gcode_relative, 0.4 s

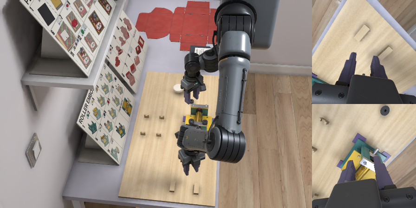R 181 -69 154, -1 1 -100, -70 -71 0, 40. L 153 304 117, 0 0 -100, 87 50 0, 32. Base. Camera 108 1310 1498, 12 -70 -71, -99 -14 -3

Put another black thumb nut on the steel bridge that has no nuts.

T1 G91 G1 X6.6 Y-87.6 Z-43.2 A-0.1 B0.1 C27.6 S40.2
